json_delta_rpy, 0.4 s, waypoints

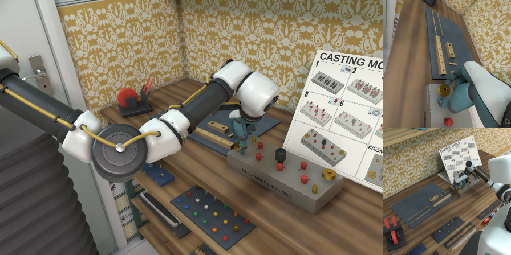R 492 -454 63, 1 1 -100, 64 76 2, 18, tips 16 24 125, 14 69 126, 7 44 72, -10 41 65, -22 40 59. Base. Camera -99 -854 522, 63 61 -48, 65 -75 -10

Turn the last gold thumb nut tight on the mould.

{"arm": {"rotation": {"roll": 0.5, "pitch": -0.5, "yaw": 0.0}, "grip": 0.08, "thumb": {"thumb_x": -19.8, "thumb_y": 7.8, "thumb_z": -0.1}, "index": {"index_x": 18.0, "index_y": -7.2, "index_z": -0.7}, "middle": {"middle_x": -0.1, "middle_y": -0.1, "middle_z": 0.0}, "ring": {"ring_x": 0.0, "ring_y": 0.0, "ring_z": -0.7}, "little": {"little_x": 0.2, "little_y": 0.0, "little_z": 0.1}}, "base": {"forward": -0.1, "left": 0.1, "turn_left": 0.0}}
